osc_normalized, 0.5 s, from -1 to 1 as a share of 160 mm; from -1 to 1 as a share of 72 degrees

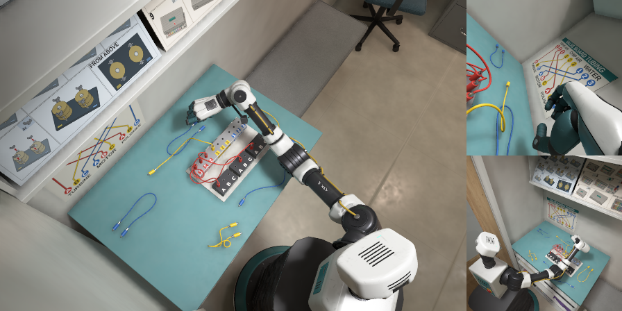R 686 -369 137, 49 22 -84, 46 76 46, 13, tips 17 27 106, 17 67 108, 7 43 74, -10 40 66, -21 39 59. Base. Camera 344 182 1272, 12 -39 -91, -92 -40 5

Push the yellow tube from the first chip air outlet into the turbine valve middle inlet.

[0.259, 0.356, -0.177, 0.225, 0.253, -0.330, 0.71, 0.000, 0.000, 0.000, 0.000, 0.000, 0.000, 0.000, 0.000, 0.000, 0.000, 0.000, 0.000, 0.000, 0.000, 0.000, 0.000, 0.000, 0.000]
